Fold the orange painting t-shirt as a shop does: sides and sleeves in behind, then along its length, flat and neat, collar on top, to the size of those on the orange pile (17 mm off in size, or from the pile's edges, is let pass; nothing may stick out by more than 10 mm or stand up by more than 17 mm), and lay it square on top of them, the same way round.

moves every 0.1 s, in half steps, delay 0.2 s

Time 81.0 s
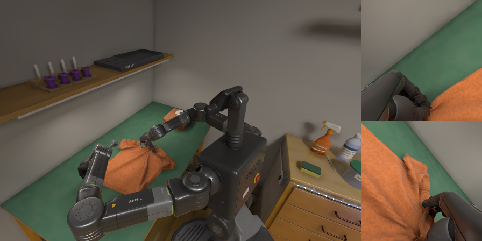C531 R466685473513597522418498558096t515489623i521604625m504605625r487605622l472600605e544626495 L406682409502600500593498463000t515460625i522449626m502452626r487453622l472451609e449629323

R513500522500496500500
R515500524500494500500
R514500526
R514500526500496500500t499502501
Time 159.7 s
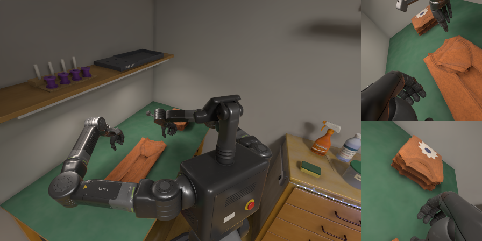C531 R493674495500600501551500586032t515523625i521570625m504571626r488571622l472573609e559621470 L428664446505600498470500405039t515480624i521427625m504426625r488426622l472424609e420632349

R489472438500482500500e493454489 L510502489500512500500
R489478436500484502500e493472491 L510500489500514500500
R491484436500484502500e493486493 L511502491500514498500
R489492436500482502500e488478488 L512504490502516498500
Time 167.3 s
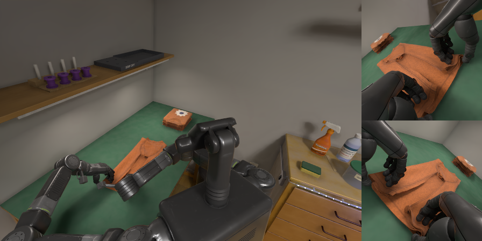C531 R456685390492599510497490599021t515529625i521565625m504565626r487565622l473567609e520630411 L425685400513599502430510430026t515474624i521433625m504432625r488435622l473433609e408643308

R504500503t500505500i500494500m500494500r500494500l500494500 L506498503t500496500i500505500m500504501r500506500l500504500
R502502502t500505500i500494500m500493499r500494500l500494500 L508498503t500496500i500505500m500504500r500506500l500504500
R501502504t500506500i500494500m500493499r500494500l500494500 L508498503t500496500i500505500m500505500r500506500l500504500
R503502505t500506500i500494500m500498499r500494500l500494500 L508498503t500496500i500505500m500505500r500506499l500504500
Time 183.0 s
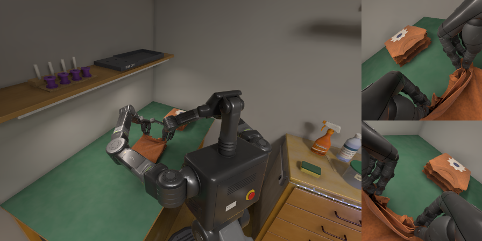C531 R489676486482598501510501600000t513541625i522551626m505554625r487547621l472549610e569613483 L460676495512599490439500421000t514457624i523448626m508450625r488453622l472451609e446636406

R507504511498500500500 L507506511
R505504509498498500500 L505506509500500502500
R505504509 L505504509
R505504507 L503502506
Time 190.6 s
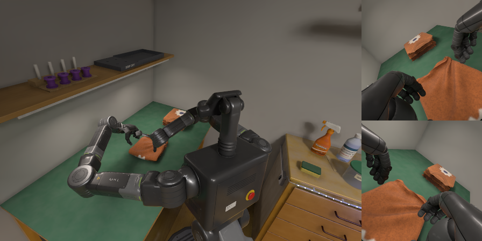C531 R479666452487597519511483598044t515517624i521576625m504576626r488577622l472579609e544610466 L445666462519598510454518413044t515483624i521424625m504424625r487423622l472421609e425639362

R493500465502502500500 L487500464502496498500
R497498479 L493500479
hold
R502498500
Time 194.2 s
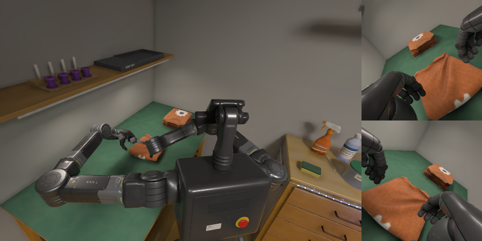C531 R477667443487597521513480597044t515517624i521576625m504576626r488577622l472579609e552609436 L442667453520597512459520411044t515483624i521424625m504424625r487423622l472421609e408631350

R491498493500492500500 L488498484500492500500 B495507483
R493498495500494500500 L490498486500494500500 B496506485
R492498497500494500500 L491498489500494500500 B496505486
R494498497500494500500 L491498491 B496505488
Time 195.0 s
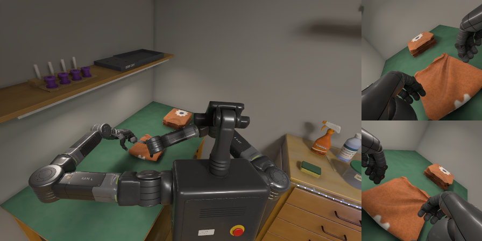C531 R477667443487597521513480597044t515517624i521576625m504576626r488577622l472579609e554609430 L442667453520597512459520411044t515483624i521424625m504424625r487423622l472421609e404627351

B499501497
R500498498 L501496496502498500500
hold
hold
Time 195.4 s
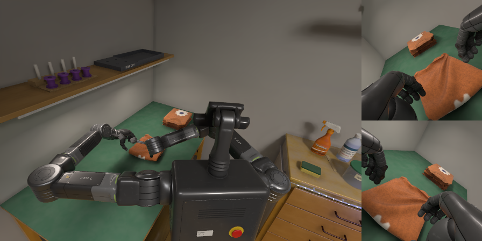C531 R477667442487597522513480597044t515517624i521576625m504576626r488577622l472579609e555609429 L442667453520597512459520411044t515483624i521424625m504424625r487423622l472421609e404627351

hold
R502502498t500502500i500499500m500498499r500498500l500497500 L502502500t500498500i500501500m500502500r500502500l500502500
R502508500t500505500i500496500m500494499r500495500l500494500e499522504 L504508503t500495500i500505500m500505500r500506500l500505500
R502514502500498500500t500505500m500495500r500495500l500494500e501530506 L506514503t500495500m500505500
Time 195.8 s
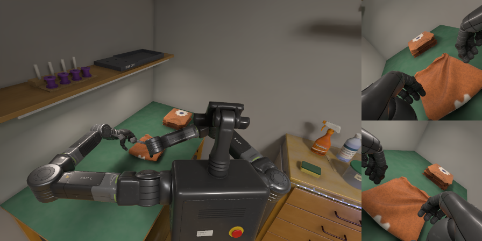C531 R477667443487597522513480597043t515518624i521576625m504576625r488576622l472578609e554609429 L442667453520597513459520411044t515483624i521424625m504424625r487424622l472422609e404626350

R501518504t500504500i500496500m500496500r500495500e501532506 L505516505500502500500t500495500i500505500m500505500r500505500l500505500
R502518502i500499500m500500501e501530504 L505518505i500501500m500501500
R502522500500498502500t501512497i500494499m500497499e499532504 L506522503t500488498i500506499m500503499
R502522502t500501500i500500501m500499500e501530504 L506522503t500499500i500501500m500501500
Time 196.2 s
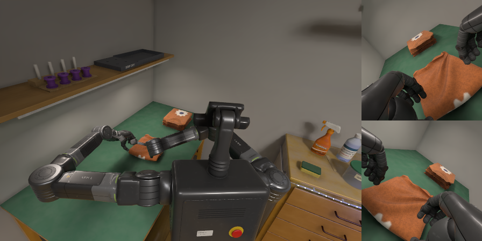C531 R477671443487597522512480597033t515523624i521571625m504571625r488570622l472572609e555615431 L442671454520597513458520411032t515477624i521430625m504430625r487430622l472428609e404628352

R502524502t500509498i500495499m500496499e500532502 L506522503500502502500t500492498i500505499m500503499
R502522502t499495502i500501501m500500501e502532502 L503522505t500505501i500498501m500500501
R502522500500498500500e504530503 L504522503500502500500
R504524501t500495501e504530503 L504524501
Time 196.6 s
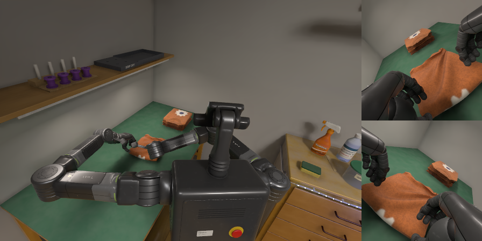C531 R477676444486597521512480597023t515530623i521568625m504568625r488570622l472572609e556621432 L443676455520597513458520412023t515470623i521433625m504432625r487430622l472428609e404629353

R504522501e500530500 L504520501
R504520501e500530498 L504520501
R502516500e498528498 L502516500
R502514500e500526498 L502514500
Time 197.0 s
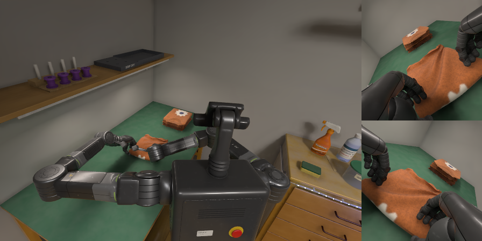C531 R477681444486597521511480597030t515525624i521570626m504569626r488570622l472572609e556626432 L443681455520597512457520412030t515476624i521431626m504431626r487430622l472428609e404630354

R502512498e500526498 L502512498
R502506498 L502506498
R502502498
Lm500500499
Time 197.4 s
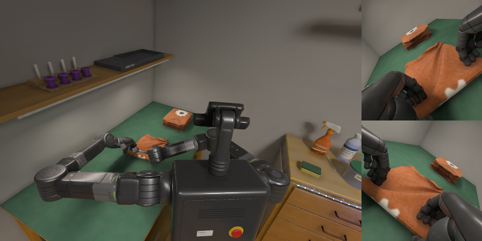C531 R477684445486597521511480597030t515525624i521570626m504569626r488570622l472572609e557632432 L443684456520597512457520412030t515476624i521431626m504431626r487430622l472428609e404631355

hold
Rm500501499
Rt500505500i500493500m500495500r500495500l500495500 L504498501t500495500i500506500m500504500r500506500l500505500
R502500500e500512498 L504500501
R502502502i500493499r500495500l501495500e502520498 L504500503t500495500i500507500m500504501r500506500l500505500
R504502503500500502500t500504500i500493499m500494500r500495500l501495500e502522498 L504500503t500495500i500507499m500505500r500506500l500506500
R502502502i500494500r500495500l500495500e502516498 L506498503i500507500m500505500r500506500
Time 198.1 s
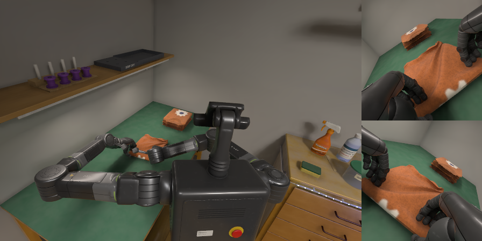C531 R477684445486597521511480597021t515529624i521564626m504566626r488565622l472568609e557634432 L443684456520597512457520412023t515472624i521435626m504434625r487436622l472433609e404631355

R502502502t500504500i500495500m500494500r500495500l500496500e500508498 L504498503t500495500i500507500m500506500r500506500l501506500
R501502504t500504500i500495500m500499500r500495500l500496500e498504500 L504500503t500495500i500506500m500505500r500506500l501506500
R503502505t500505500i500494500r500495500l500496500 L503498505t499494500i500508499m500506500r500506500l500506500
R503500505t499506500i500494500r500494500l500496500 L505498505t499493499i500509498m500506499r500506499l500505500
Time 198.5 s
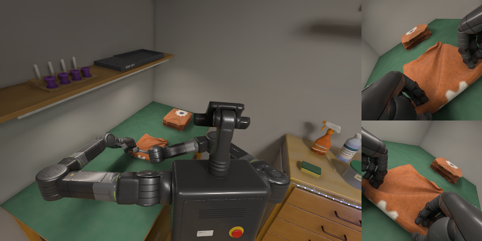C531 R477684446485596522511480597013t515531625i521558626m504562626r488559622l472562609e558636432 L444684457520597512457520412013t516468625i521442626m504439626r487443622l472440609e405632356

R503500506t499506500i500493499m500501500r500494500l500496500 L503498505t499492499i500508498m500506499r500506499l500506500
R503500506t499508499i500492498r500494499l500496500 L503498505t500496499m500507499r500506500l500506500
Rt499505498i500496499m500499500l500494500 Li499503499r500504500l500505500
R503500505t501520493i498490496m500496499 L504498503i499502499m500507499
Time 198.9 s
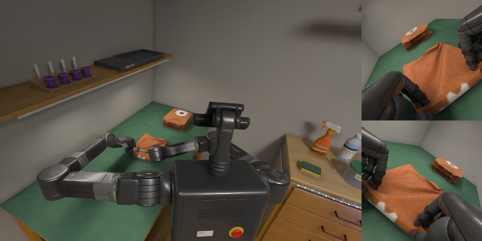C531 R477684447485597521511480597009t516533626i521553626m504561625r488554622l472558609e558636432 L444684458520597512457520412008t515467626i522446626m504443626r487449621l472446610e405633357

Rt503534484i497483492m500492497r500498500 Lm500507499
R504498503t505542477i497477488m500490496 Lt499493498i500503499m500502498
Rl500499500 Lt501478493i499511496m501506496
Lt503464484i498519492m501510494
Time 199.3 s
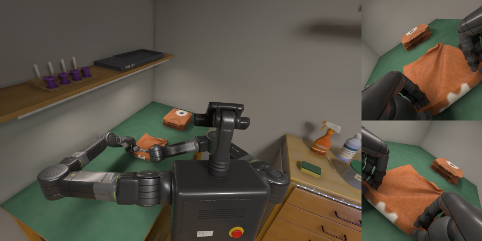C531 R477684447485597521511480597001t517538624i522551626m504557623r488550622l472552609e558635432 L444684458520597512457520412007t516468626i521446626m504447627r487453622l472451610e405633357

Rm501493497 Lt505456476i497524488m501513493
Rr500499500 Lt505458477
hold
hold
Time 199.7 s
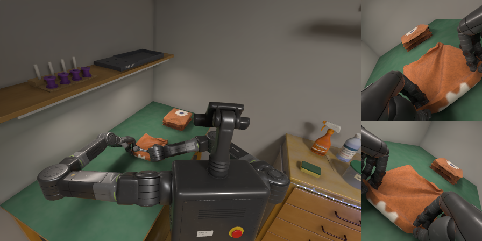C531 R477684447485597521511480597000t516539624i522552626m504556623r488549622l472551609e558635432 L444684458520597512457520412003t516464625i522447626m504446626r487453622l472451610e405633357

hold
R504496501 L502496500
R504490501 L502490500
R504484501 L502484500
R502480500 L502480498
R502478498 L502476498
R502478498 L502474500
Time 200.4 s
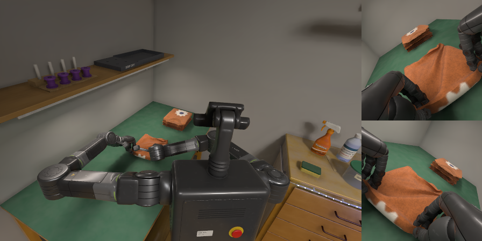C531 R477682448485597521511480597000t516539624i522552626m504556623r488549622l472551609e559634433 L444682458520597512457520412003t516464625i522446626m505446626r487453622l472451610e405632357

R504476501 L502476502
R506476503 L504478503
R505478505 L505478505
R505480505 L505478505
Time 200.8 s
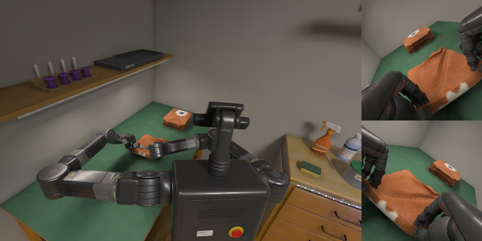C531 R478677448485597521511480597000t516539624i522552626m504556623r488549622l472551609e559631433 L444678459520597512457520412003t516464625i522446626m505446626r487453622l472451610e405632357

R503482505 L503480505
R504484503 L503484505
hold
hold
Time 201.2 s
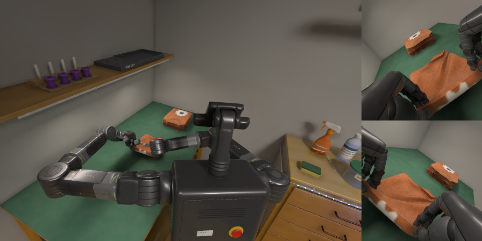C531 R478674449485597521511480597000t516539624i522552626m504556623r488549622l472551609e560630434 L445674460520597512457520412003t516464625i522446626m505446626r487453622l472451610e405632359

hold
R503486505 L504484503
R507474511 L507472509
R510464516e506462503 L510462516
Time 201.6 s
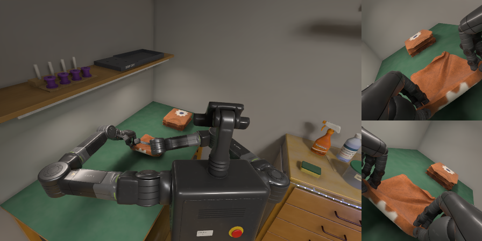C531 R478673450485597521511480597000t516539624i522552626m504556623r488549622l472551609e560629434 L445673460520597512457520412003t516464625i522446626m505446626r487453622l472451610e405632359

R512460518500502500500e508458503 L513460520500502500500
R513456522 L515456524
R514458526 L516458529
R516460531500502500500e517470506 L516458532500502502500
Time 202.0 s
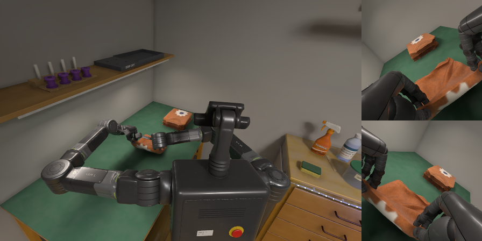C531 R480665454485597521512480597000t516539624i522552626m504556623r488549622l472551609e562622435 L447665465521597512457520412003t516464625i522446626m505446626r487453622l472451610e406633364

R520464533l500499500e516460504 L517462535
R521466535498502500500e518464504 L521464537498502502500
R521468537498502502500 L523466540498502500500
R522472542498502502500 L524470544498502502500
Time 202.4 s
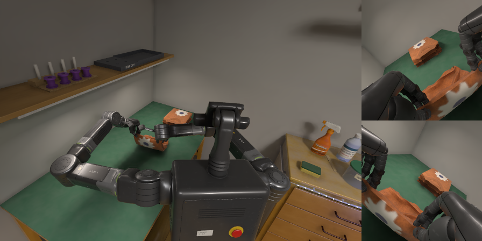C531 R483658461486597521513481597000t516539624i522552626m504556623r488549622l472550609e566615436 L450658472520597511455519413003t516464625i522446626m505446626r487453622l472451610e408634374

R522472544498502502500 L524472546498502502500
R524474544498502502500 L526476546498502502500e526492558
R524478544498502502500 L526478546498502500500e528490557
R524482542 L524482544498502502500e529492553
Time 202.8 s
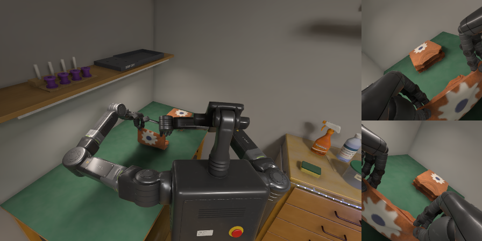C531 R487653470485597519514483597000t516539624i522552626m504556623r488548622l472550609e571612438 L455653482520598509454517413003t516464625i522446626m505446626r487453622l472451610e413634386

R523486540498502500500 L522486542e529494551
R519490537 L519490537500502502500e526496544
R516492531500502502500 L518492533500502500500e523496536
R512496516 L512496518
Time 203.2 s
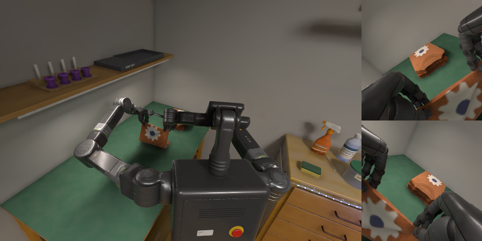C531 R492650478485597518516485598000t516539624i522552626m504556623r488548622l472550609e575612439 L459650491519598507453515413003t516464625i522446626m505446626r487453622l472451610e419632396

hold
R502496498500500500500
hold
hold
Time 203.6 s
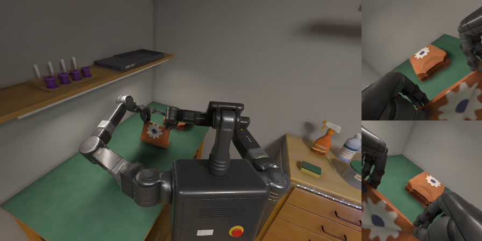C531 R493650481484597518516485597000t516539624i522552626m504556623r488548622l472550609e576612439 L460650493519598507452515413003t516464625i522446626m505446626r487453622l472451610e421632399

hold
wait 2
R503498496
hold
hold
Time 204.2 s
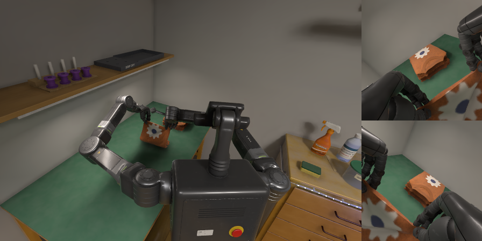C531 R493650481485597518516485598000t516539624i522552626m504556623r488548622l472550609e576612439 L460650493519598507452515413003t516464625i522446626m505446626r487453622l472451610e421632399

B502499500
B510494500
B523487500
B535480500
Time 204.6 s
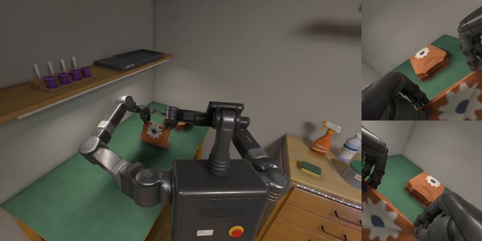C531 R493650481485597518516484597000t516539624i522552626m504556623r488548622l472550609e577612441 L460650494520598507452516413003t516464625i522446626m505446626r487453622l472451610e421632401

B544475499
B549472499
B550471500
B546474500
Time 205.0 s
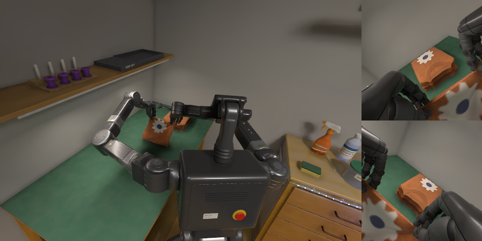C531 R501650498485597518516485597000t516539624i522552626m504556623r488548622l472550609e583612454 L469650511519598507452515414003t516464625i522446626m505446626r487453622l472451610e427632414

L497494492500500500500 B538478500
B527484500
L499494492 B515491500
hold
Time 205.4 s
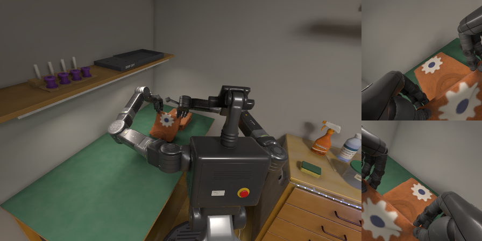C531 R511651520484597517516485598000t516539624i522552626m504556623r488548622l472550609e593612477 L478651532519598506452515413003t516464625i522446626m505446626r487453622l472451610e438632437

hold
hold
hold
hold
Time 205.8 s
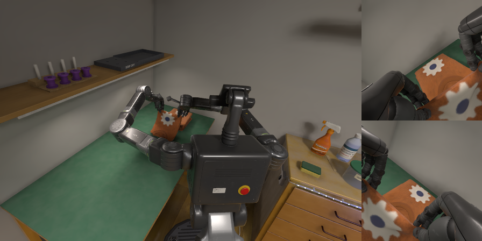C531 R510650519485597518516484597000t516539624i522552626m504556623r488548622l472550609e593611478 L478650532520598507452515414003t516464625i522446626m505446626r487453622l472451610e438632438

hold
hold
hold
R503496496 L503496496
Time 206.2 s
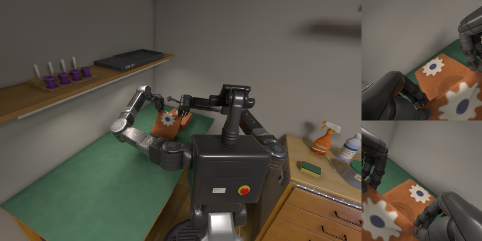C531 R511650521485597518516485597000t516539624i522552626m504556623r488548622l472550609e594612478 L478650533519598506452515414003t516464625i522446626m505446626r487453622l472451610e439632439

hold
hold
hold
R502498498
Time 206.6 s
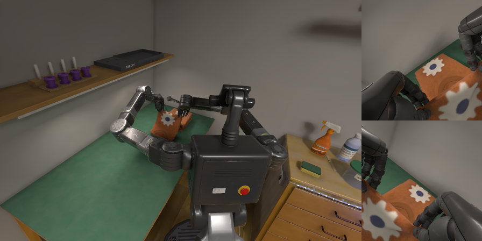C531 R511650520485597518516485597000t516539624i522552626m504556623r488548622l472550609e594612478 L479650533519598506452515413003t516464625i522446626m505446626r487453622l472451610e439632439

B505497500
B515491500
B529484500
B540478500
